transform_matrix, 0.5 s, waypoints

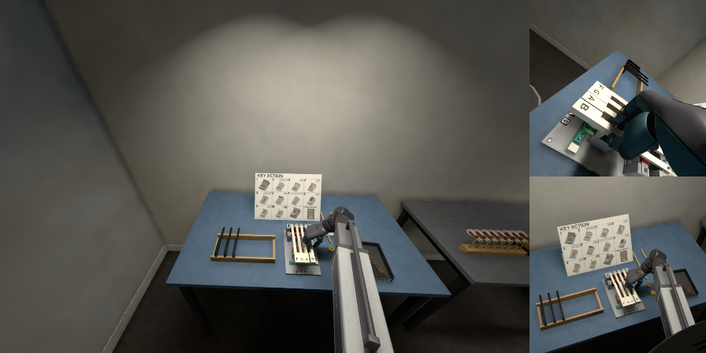R 586 -42 97, -5 2 -100, 6 100 2, 8, tips 15 35 122, 24 58 122, 7 59 122, -8 29 70, -16 30 61. Base. Camera 43 173 872, 83 2 -56, 3 -100 0
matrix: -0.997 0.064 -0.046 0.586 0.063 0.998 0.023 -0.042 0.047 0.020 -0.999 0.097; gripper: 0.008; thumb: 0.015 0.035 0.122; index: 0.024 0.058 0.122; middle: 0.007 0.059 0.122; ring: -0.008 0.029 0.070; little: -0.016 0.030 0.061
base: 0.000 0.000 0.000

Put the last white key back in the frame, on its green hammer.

matrix: -0.997 0.063 -0.043 0.586 0.062 0.998 0.023 -0.042 0.045 0.020 -0.999 0.096; gripper: 0.010; thumb: 0.015 0.034 0.122; index: 0.024 0.059 0.122; middle: 0.007 0.060 0.122; ring: -0.008 0.029 0.069; little: -0.016 0.031 0.062
